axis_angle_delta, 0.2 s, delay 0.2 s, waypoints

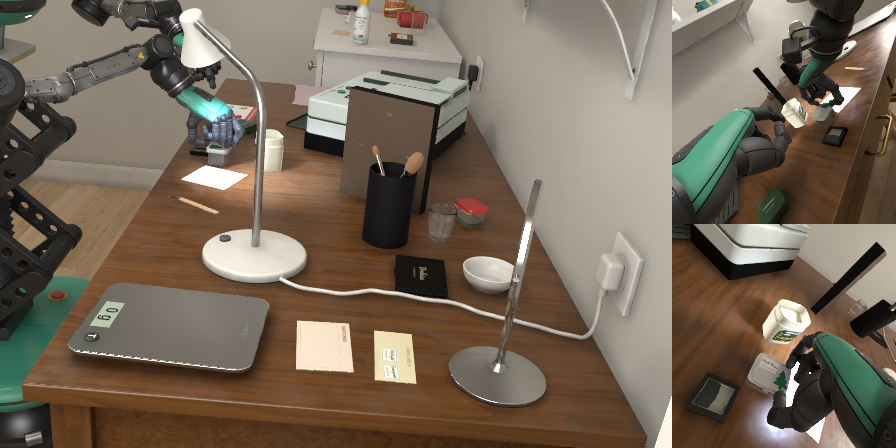R 509 -112 34, 6 7 -100, 99 -13 5, 19, tips 17 23 107, 17 71 108, 6 43 74, -10 40 66, -21 39 59. L 452 70 107, 27 -29 -92, -65 65 -40, 0, tips 33 -78 95, 29 -110 121, 6 -40 64, -10 -38 59, -22 -37 55. Base. Camera 703 -1548 529, 4 91 -41, 100 0 9

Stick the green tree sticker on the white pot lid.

right position: 0.0 0.0 0.6; gripper: 2.0; thumb: 0.0 -0.1 0.0; index: 0.0 0.0 0.1; middle: 0.0 0.0 -0.1; ring: 0.0 0.0 0.0; little: 0.0 0.0 0.0
left position: 3.0 -6.0 -2.0; rotation: 0.60 0.47 -0.65 16.2; thumb: 0.0 0.0 0.0; index: 0.0 0.0 0.1; middle: 0.0 0.0 0.0; ring: 0.0 0.0 0.0; little: 0.0 0.0 0.0
base: 0.0 0.0 0.0
